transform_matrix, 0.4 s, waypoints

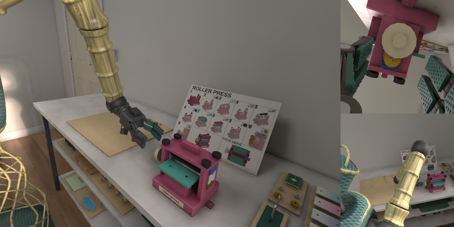R 763 -272 121, 51 -79 -34, 84 54 0, 72. Base. Camera 634 -856 442, 30 89 -35, 95 -29 7
matrix: -0.184 0.841 0.509 0.763 0.281 0.541 -0.793 -0.272 -0.942 -0.003 -0.336 0.121; gripper: 0.072
base: 0.000 0.000 0.000

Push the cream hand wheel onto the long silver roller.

matrix: -0.184 0.843 0.506 0.742 0.282 0.538 -0.794 -0.237 -0.942 -0.003 -0.337 0.181
